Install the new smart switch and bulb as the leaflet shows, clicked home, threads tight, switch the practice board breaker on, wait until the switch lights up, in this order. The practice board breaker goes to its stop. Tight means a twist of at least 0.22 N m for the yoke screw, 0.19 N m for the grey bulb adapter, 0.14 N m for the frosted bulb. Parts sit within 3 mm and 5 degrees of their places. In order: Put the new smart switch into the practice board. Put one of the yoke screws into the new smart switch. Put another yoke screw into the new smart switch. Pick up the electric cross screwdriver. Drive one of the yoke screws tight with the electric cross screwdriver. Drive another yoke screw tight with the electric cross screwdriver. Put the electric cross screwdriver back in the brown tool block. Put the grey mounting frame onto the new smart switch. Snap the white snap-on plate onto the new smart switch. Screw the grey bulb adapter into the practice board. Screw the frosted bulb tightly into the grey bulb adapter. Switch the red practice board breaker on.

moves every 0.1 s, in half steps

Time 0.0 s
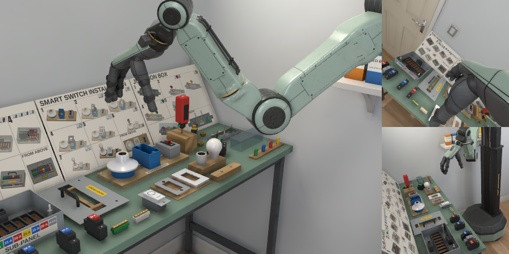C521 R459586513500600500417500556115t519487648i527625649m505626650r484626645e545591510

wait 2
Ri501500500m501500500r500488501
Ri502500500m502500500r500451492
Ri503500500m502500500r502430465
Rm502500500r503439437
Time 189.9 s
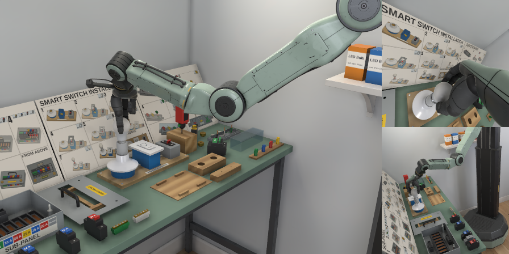C521 R439634597500600500495500600053t518519649i531591650m508591650r487552567e524593536

R499500508500500500500t500499500i500501500m500501500
R495500515
R481500524500494500500t500501500i500502500m500502500
R466502529500488500500t501503500
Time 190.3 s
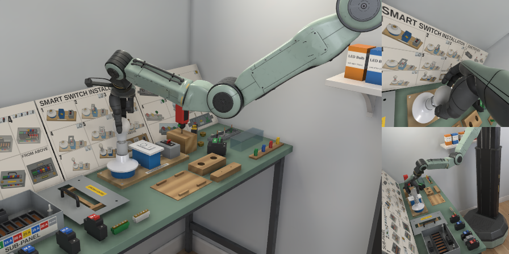C521 R436634599500600500491500600065t517508649i531592650m508593650r487552567e522591538

R460502533500486500500t501505500i500504500m500504500
R464502537502486501500t501506500i500506500m500506500r500498504
R475502542502486501500t499508500r500498506
R487502545502484501500t497509500r500499506
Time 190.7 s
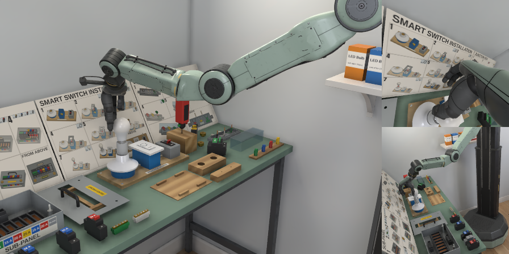C521 R429634607501600500481501598069t524510649i531598650m508598650r487550572e518582542

R502500546502484501500t495509500r500499507
R518500545499484502500t494506499r500499506
R531500533499484502500t492502499r500498505
R539500521502484501500t493498499r500499503
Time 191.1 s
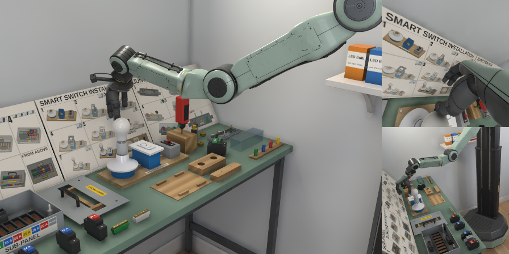C521 R433633615500600500470500596059t520521648i531598650m508599650r487548579e521583547

R542504503502484501500t495496500
R540504487500484500500t497494500
R533504473500484500500t499493501
R524504465500486500500t501493501
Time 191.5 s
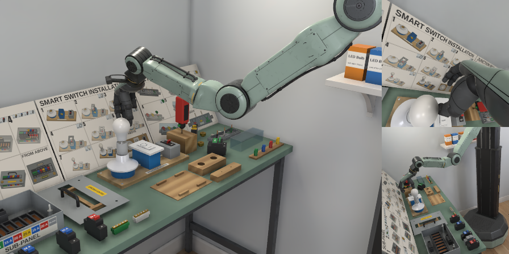C521 R441634612500600500459500591063t514517648i531598650m508599650r487548580e530594545

R510502456500486500500t503493501
R497500453500484500500t505494500
R485502454498484499500t507495500
R474502460498486499500t509498500
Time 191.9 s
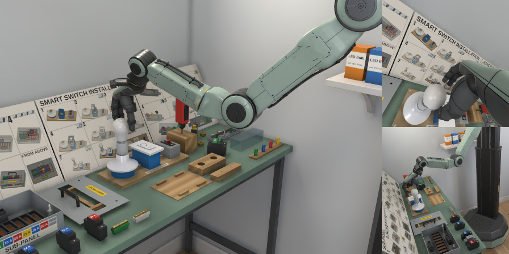C521 R440634603500600500449500586073t514507648i531598650m508599650r487548580e533599541

R463500469500488500500t510502501
R458498477500486500500t509506501
R455498487500486500500t507510501
R455498498499486502500t504512500
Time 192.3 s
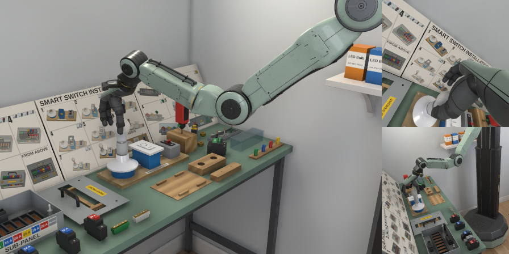C521 R431635598501600500440500580074t524506649i531598650m508599650r487548580e529596540

R458500512499486502500t500513500
R462498523500486500500t498511500
R470498533502486501500t495509500
R481498540501484503500t494506500
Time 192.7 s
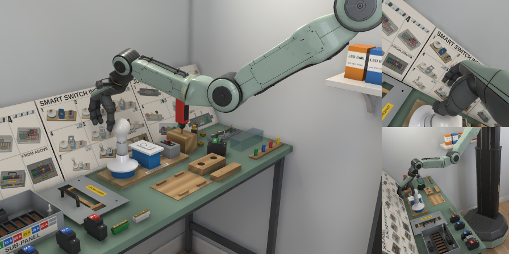C521 R424635603501600500432500573061t526518649i531598650m508599650r487548580e524589544

R497500542499484502500t493502500
R512500542499484502500t493499500
R527502533500484500500t494496499
R539502521502486501500t494494499
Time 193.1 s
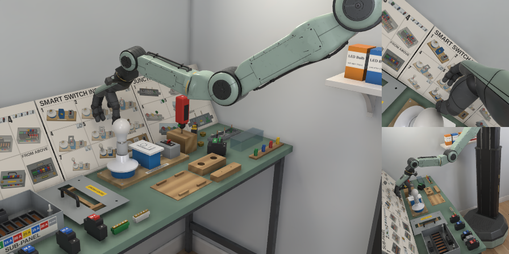C521 R427634611501600500424501565058t519521648i531598650m508599650r487548580e525586550

R544504504501486503500t496492500
R543504490499484502500t499491500
R535502474500484500500t501491500
R527502464500486500500t503493500
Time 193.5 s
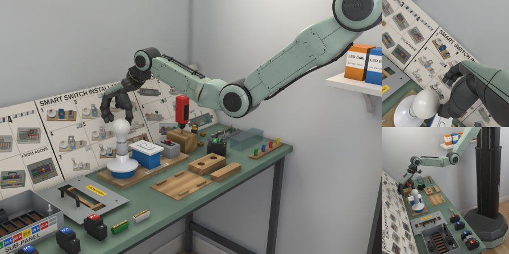C521 R435635609499600501417499556066t513514648i531598650m508599650r487548580e533595549

R516502457498486499500t505494501
R505502454498486499500t507497501
R491502455498486499500t509500501
R482502457498486499500t509503501
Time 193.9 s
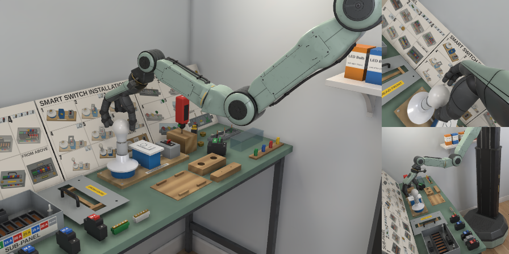C521 R436635600500600500411500546075t517504648i531598650m508599650r487548580e536599546

R473502462500486500500t508507501
R465502470500486500500t506510501
R459500480500486500500t503512500
R454500491500486500500t500513500
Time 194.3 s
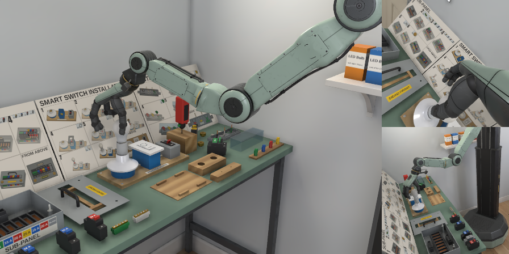C521 R429635593501600500407500536071t526509649i531598650m508599650r487548580e532597545

R455500504499486502500t497512500
R460498517499484502500t495509500
R469498530499484502500t494505500
R481498540502486501500t493501499
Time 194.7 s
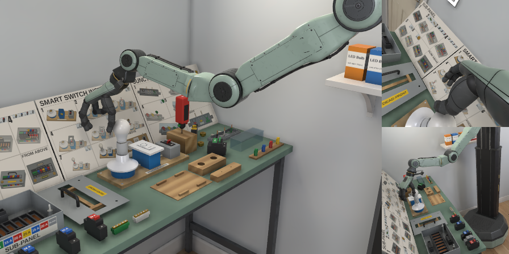C521 R421635597501600500403501525059t524521649i531598650m508599650r487548580e525587550

R496500544502486501500t493498499
R512502542499484502500t493495500
R528502536499484502500t495492500
R538504523499486502500t497491500
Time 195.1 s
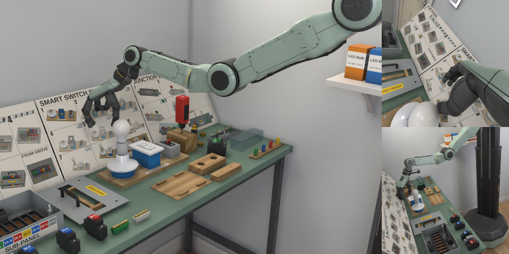C521 R424635605500600500401500514060t516520648i531598650m508599650r487548580e524581556

R543504506499486502500t500491500
R545502491500484500500t502491500
R540500478500484500500t504492500
R531502468500486500500t506494501
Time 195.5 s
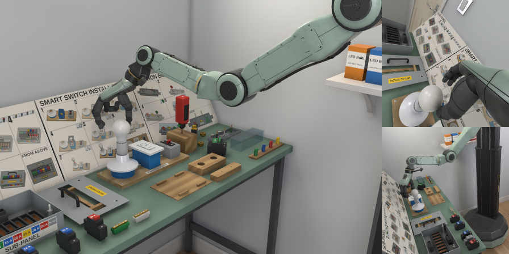C521 R433636603499600501400499502070t513509648i531598650m508599650r487548580e531588556

R521502461498488499500t508497501
R513500460498488499500t508501501
R505500474t508505501
R498500488499498497500t506507501
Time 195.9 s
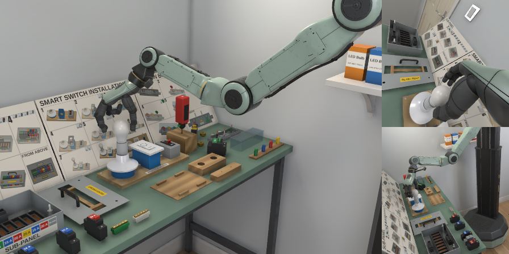C521 R436636597500600500400500495075t520505649i531598650m508599650r487548580e534594553

Rt505509500
R496498498500500500500t503510500
Rt503512500
Rt502512500
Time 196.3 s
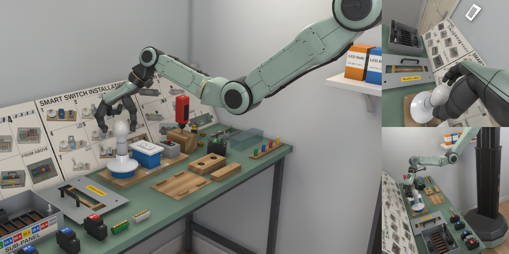C521 R436636597500600500400500495073t521507649i531598650m508599650r487548580e534594553

R496498498t502513500
R507496499t502514500
R520494500t502514500
R515496500t501512500
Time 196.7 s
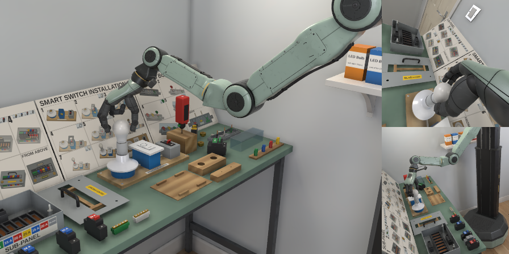C521 R439636597500600500400500495062t522517649i531598650m508599650r487548580e536596553

hold
Rt500504500
R497498501t500502499
Rt499502500i499498500m500498500
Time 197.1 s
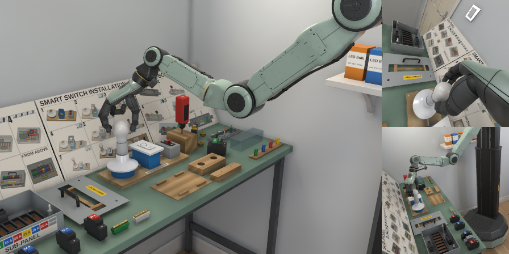C521 R439636597500600500400500495061t521519649i531598650m508599650r487548580e536596553

Rt498500500i499495500m500495500
Rt498499500i500491500m500491500
Ri500495500m500495500
Ri500495500m500495500
Rt500505499i500498499m500499499
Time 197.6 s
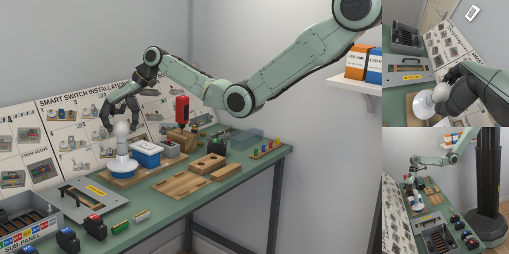C521 R439635597500600500400500495056t520516649i531591650m508591650r487548580e536596553

Rt500514499i499495499m500495499r500500497
Rt501521497i499492499m500492498r500500496
R502498501500502500500t501521497i499490499m500491498
R500498500500516500500t501521496i499488498m499489497r500500496
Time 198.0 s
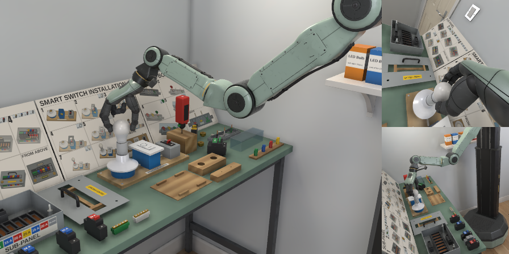C521 R439635597500600500400500497053t520519649i531592650m508592650r487548576e536596553

R500498500500532500500
R500498500500548500500r500500497
R500498500500562500500r500501497
R500498500500568500500
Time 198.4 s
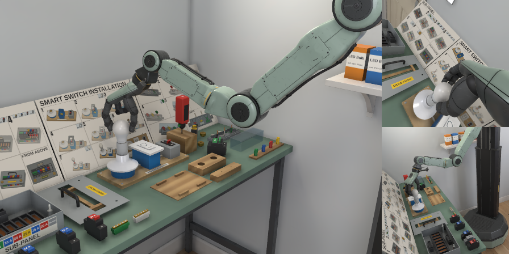C521 R439636597500600499407500536053t517519648i531591650m508591650r487549572e538601546

R500498500502570501500t505522497r500501497
R500498500503570499500
R500496500501562498500t509522497r500501497
R499498497500546500500
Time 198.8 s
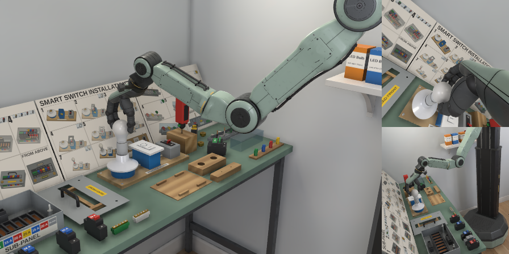C521 R440635598500600499433500575050t512520648i532591650m507588649r487550569e537602540

R495498496502528501500t514521497m500492498r500502498
hold
R493498491t517521497i497488498m500495499
hold
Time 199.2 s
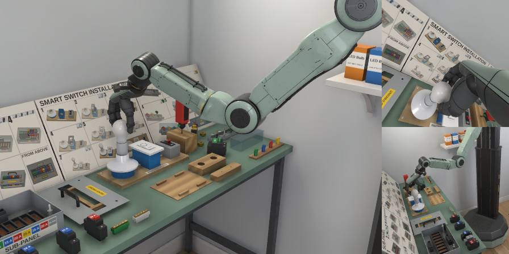C521 R440635598500600501439499580050t512520648i531591650m507587649r487552567e536602539

Rt518522497
R492498492498508499500
R492498492498520499500
R492498492500524500500
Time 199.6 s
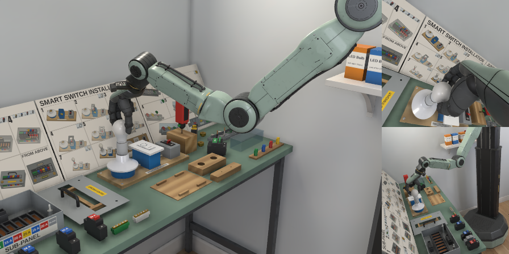C521 R440635597500600500446500584051t516519648i531591650m507589649r487552567e535602538

R493498495500516500500
hold
hold
Rt512518497i498490498m500493498
